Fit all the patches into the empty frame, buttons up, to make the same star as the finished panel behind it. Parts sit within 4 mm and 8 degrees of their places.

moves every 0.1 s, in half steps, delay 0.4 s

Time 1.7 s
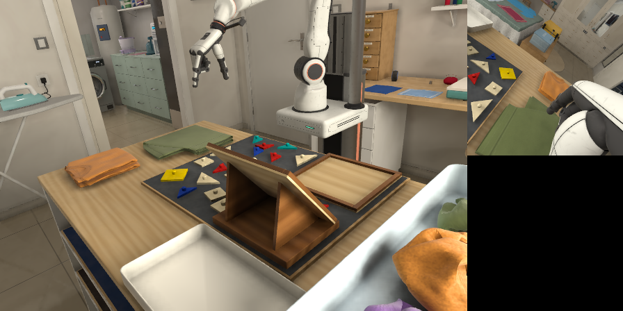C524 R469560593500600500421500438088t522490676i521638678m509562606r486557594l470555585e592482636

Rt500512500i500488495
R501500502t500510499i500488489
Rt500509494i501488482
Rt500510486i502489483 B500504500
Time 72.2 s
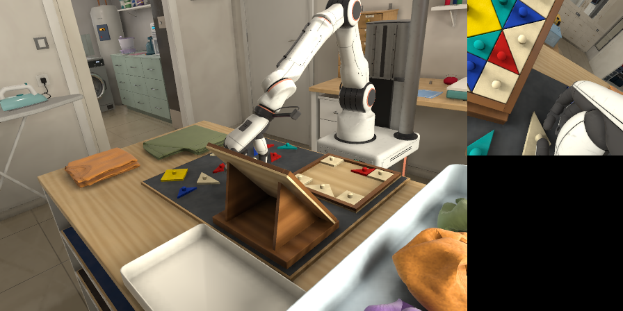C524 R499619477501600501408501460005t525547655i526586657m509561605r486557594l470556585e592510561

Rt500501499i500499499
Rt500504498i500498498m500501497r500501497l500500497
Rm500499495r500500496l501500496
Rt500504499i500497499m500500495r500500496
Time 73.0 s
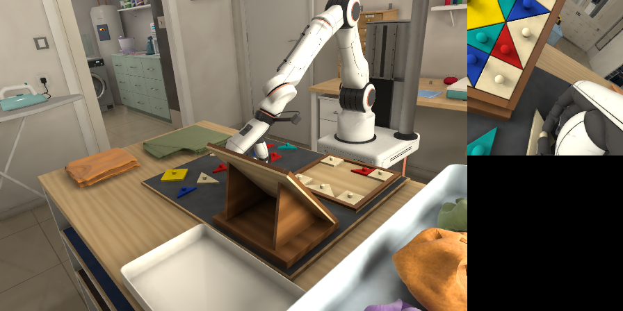C524 R499622477501600501408501460000t524549654i526580656m509561602r486557591l470556582e592510561

R523464503
R542466503500498500500m500501498r500502498
R567474502500496500500
R588486498500496500500
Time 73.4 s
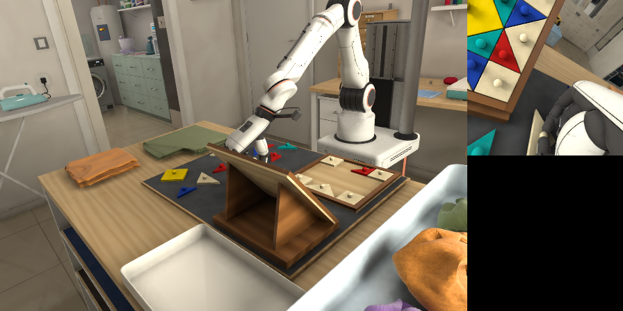C524 R500619477500600501408501460000t524550654i526580657m509562596r486558586l470557578e593510562

R602496494500496500500
R607498491499494498500
R605500488501494497500
R603500484
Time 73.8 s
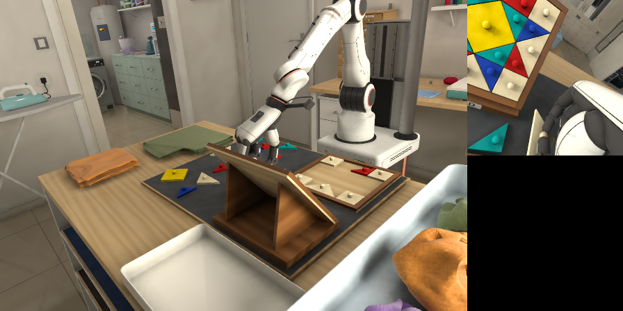C524 R510613477500600500409500459001t524550654i526580657m509563594r486559584l470557576e599507566

R604500479501496497500
R604500474501494497500
R603500470501494497500
R601500466501494497500
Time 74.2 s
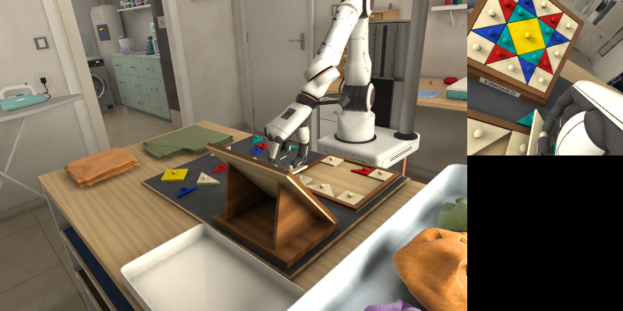C524 R533612474499600500410499456001t524550654i526580657m509563594r486559584l470557576e608504573

R597500464
R596500458501494497500
R587502459
R571506463501496497500
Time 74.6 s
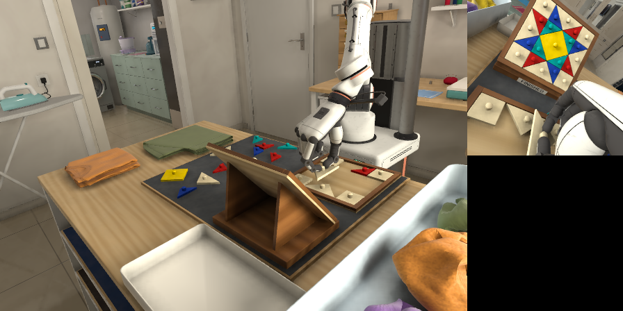C524 R555612468499600500412499453001t524550654i526580657m509563594r486559584l470557576e613504576

R552510473
R530512484500498496500
R515508493
R505504497499498498500
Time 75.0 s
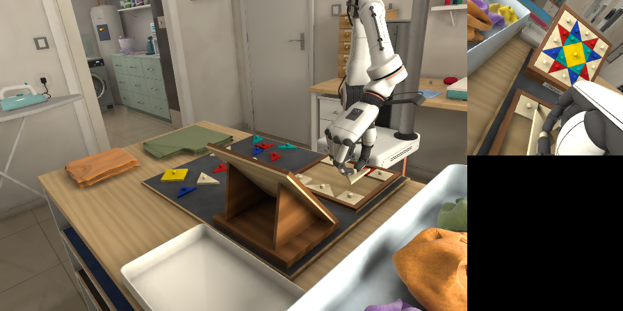C524 R574613459499600500413499450001t524550654i526580657m509563594r486559584l470557576e614504573

R500500500
hold
R499498503499500498500
hold
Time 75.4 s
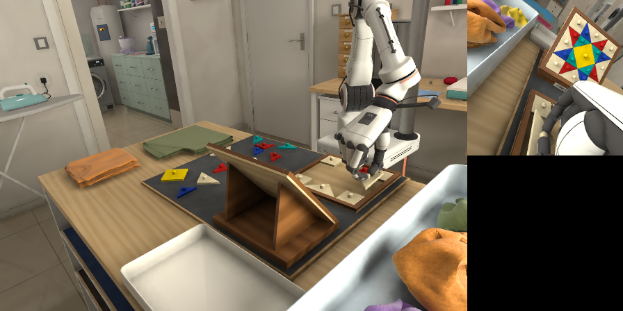C524 R580615456500600501414500449001t524550654i526580657m509563594r486559584l470557576e615505569

hold
R500508500500504500500
R500518500500508500500
R501522502
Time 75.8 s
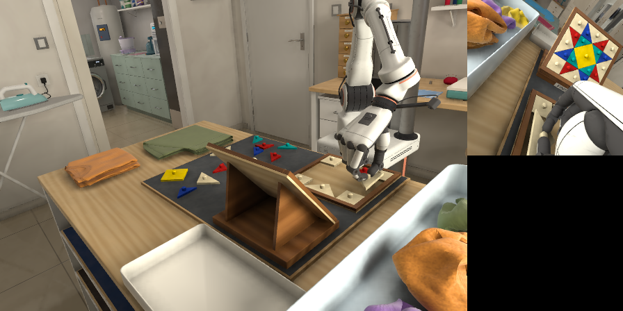C524 R580615456500600500414501449001t524550654i526580657m509563594r486559584l470557576e615505569

R499520503
R501514502
R503510501
hold
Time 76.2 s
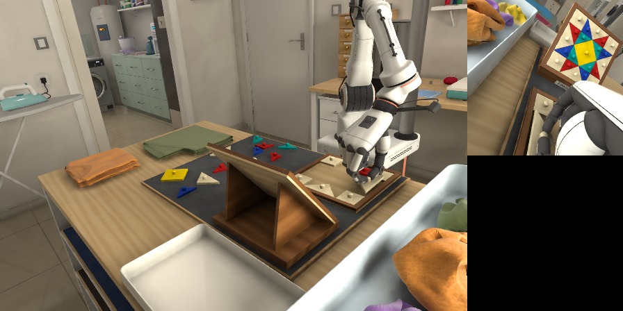C524 R580618455501600500412501452001t524550654i526580657m509563594r486559584l470557576e615505568

hold
hold
Rt501502499i500498499
Rt500501500i500499500
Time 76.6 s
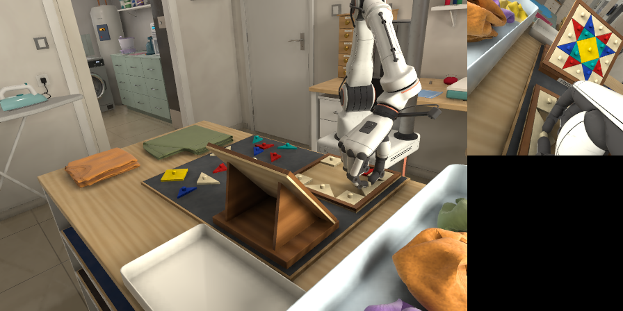C524 R581621455501600500412501452001t524550654i526580657m509563594r486559584l470557576e615505566

Rt500499500i500501500
Rt500498500
R499498503t500498500i500502500
Rt500497500i500503500
Rt500495500i499508500m500500502r500499502l500500501
Rm500499506r500499503l500499502
Rt500498500m500499508r499501505
Rm500499508r499501505l500499502
Rm500499504l500500502
Rm500500503r500500503l500500502
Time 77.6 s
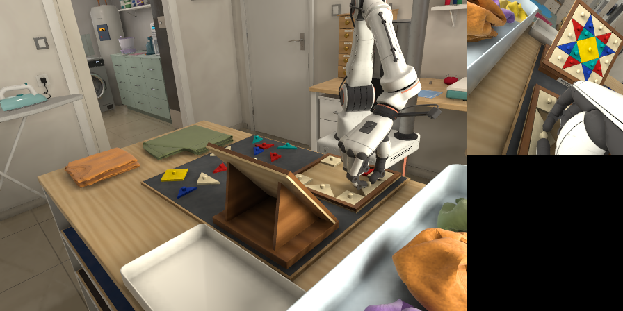C524 R581621456501600500412501452007t524546654i526585657m509563594r486559584l469557576e615505566

R500496500r500499502l501500502
R500490500l501500502
R499480503r500499501l501500502
R494470506r500499501l500500502
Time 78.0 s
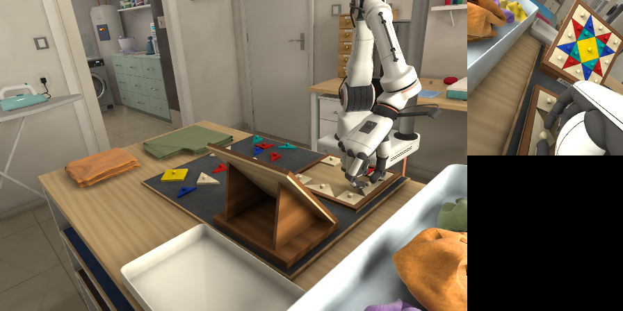C524 R581621456501600500412501452010t524543654i525589657m509561603r485560590l469556579e615505566

R485464507500502500500r500499501l500500503
R467468511r500499501
R448476515500504500500r500499501
R423488524500506500500l501499501
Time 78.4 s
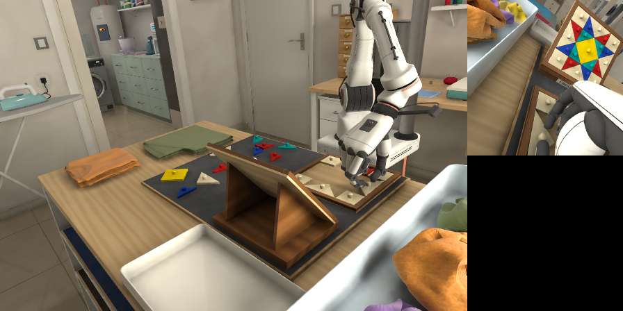C524 R581619455501600500412501452010t524544654i525590657m509561605r486559592l469556581e615505567

R405496528500506500500
R397498530500506500500
R395498531499506503500
R395498531499508503500
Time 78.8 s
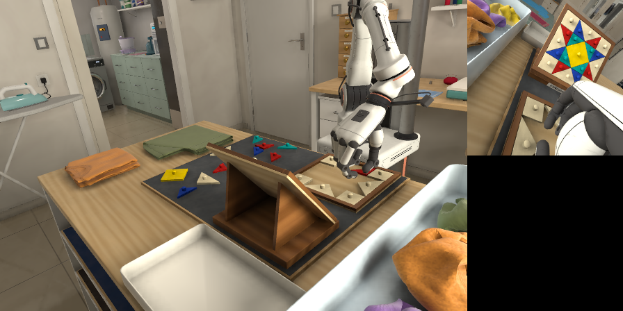C524 R574612457501600500411501454010t524544654i525590657m509561605r486557593l469556584e614504570

R396500533499508503500
R395500531499508503500
R395498531499508503500
R397498530499508503500
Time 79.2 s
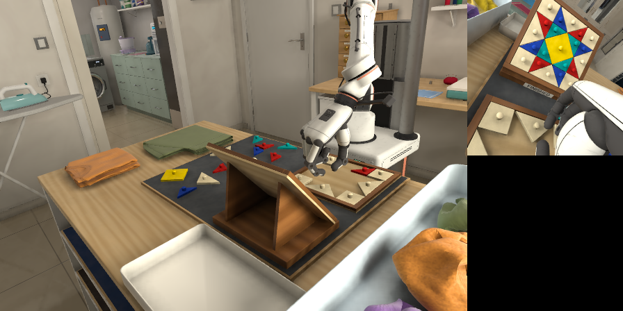C524 R553612463501600500410501457010t524544654i525590657m509561605r486557594l470555585e611504571

R395500531499508503500
R395498531501506502500
R397498530501506502500
R398498532499508503500
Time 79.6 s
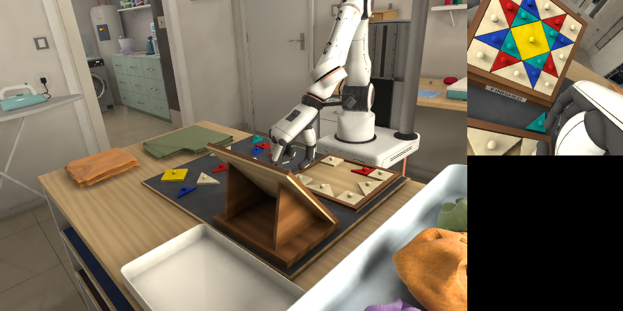C524 R530612470501600500407501462010t524544654i525590657m509561605r486557594l470555585e606505569

R398500532499508503500
R395498531499508503500
R397498530499506503500
R395498531499506503500
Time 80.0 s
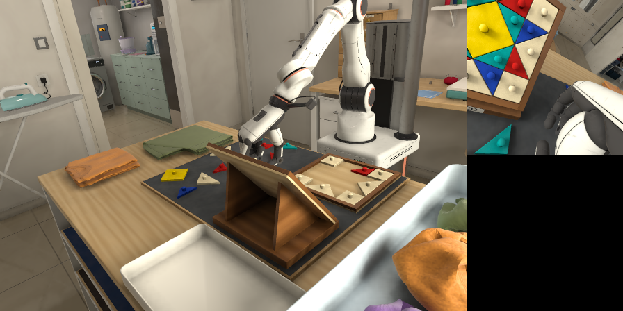C524 R507612477502600501406502467010t524544654i525590657m509561605r486557594l470555585e598508565

R401500530499508503500
R413510527500508504500
R434522519
R458526512499502503500
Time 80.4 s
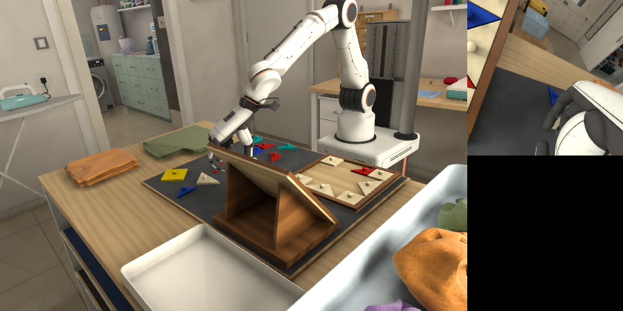C524 R485612483502600500404502472010t524544654i525590657m509561605r486557594l470555585e587512561

R476522507499502503500
R490512503499502503500
hold
hold
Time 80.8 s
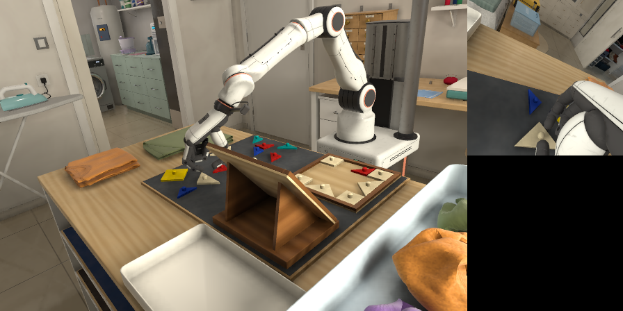C524 R466615489502600501403502476010t524544654i525590657m509561605r486557594l470555585e577517558

hold
hold
hold
R503498501
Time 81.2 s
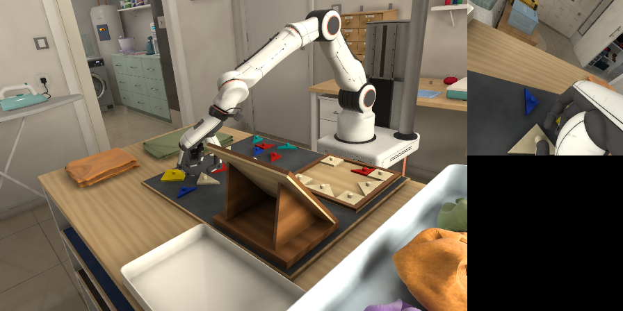C524 R463618490501600500403501477010t524544654i525590657m509561605r486557594l470555585e574519557

hold
R503498501
hold
hold
R501508502t500503500i500497500
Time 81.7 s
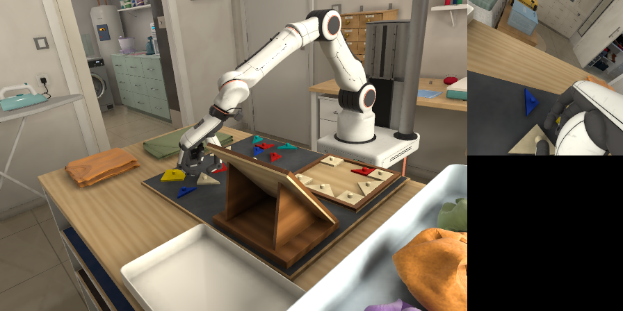C524 R463618490501600500403501477010t524544654i525590657m509561605r486557594l470555585e574519557

R504516502t500505500i500495500
R504520502i500495500
R501514502t500503500i501494499
Rt500502500i501494499
R501500502t500502500i501495500
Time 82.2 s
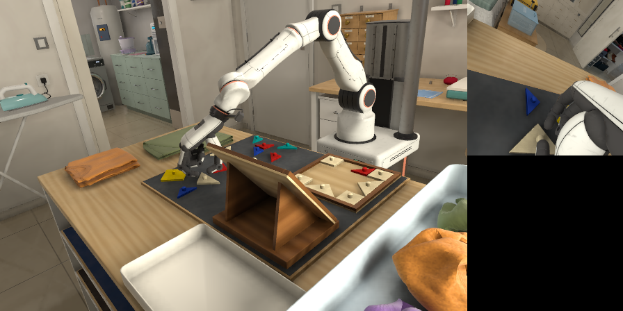C524 R463619489501600500403501477008t524545654i525588657m509561605r486557594l470555585e574519557

Rt500497500i500495500
Rt500500499i500499499r500500499l500500499
Rt500502499i500499498m500500496r500500496l501501497
Rm500500495l501501496
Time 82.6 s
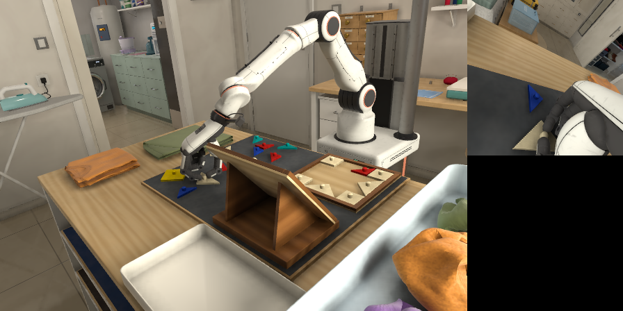C524 R463622490501600500403501477001t524549654i526582656m509561605r486557594l470555585e574520557

Rt500504499i500497499r500500496l501501496
R501490502m500500495r500500496l500500496
R501478502m500500496r500501496l500501497
R505468501m500500496r500501496l500501497
R514464501m500501497l500501498
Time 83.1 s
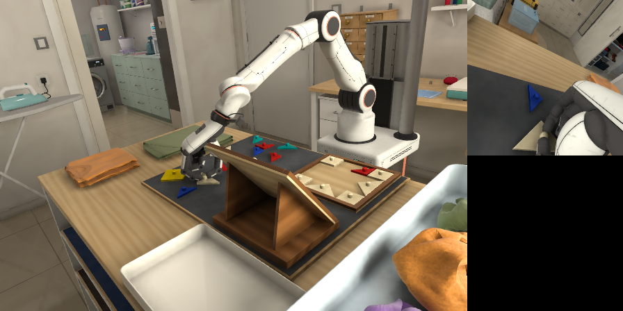C524 R463622490501600500403501477001t524549654i526581656m509562601r486557591l470556582e574520557

R533464501t501503499r500502498
R552470501
R577480500500498500500
R598492499
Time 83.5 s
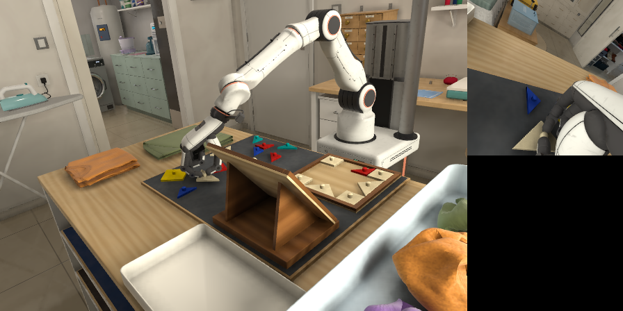C524 R464619490501600500403501477000t524549654i526580656m510562596r486557586l470557578e575519557

R605498499502498499500
R608500500
R606500501501498497500
R608500500
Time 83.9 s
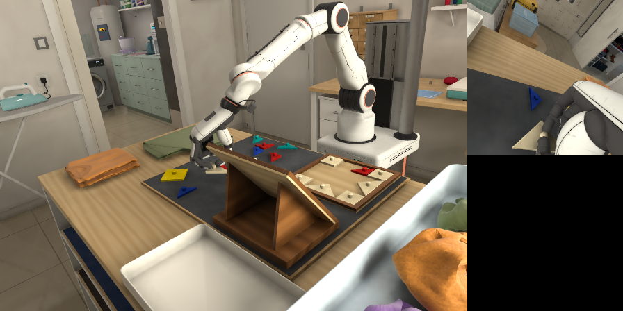C524 R475613489500600500403500476001t525549654i526580656m510563594r486559584l469558577e583513561

R608498500501498497500
R606500501501496497500
R605500499
R605500499
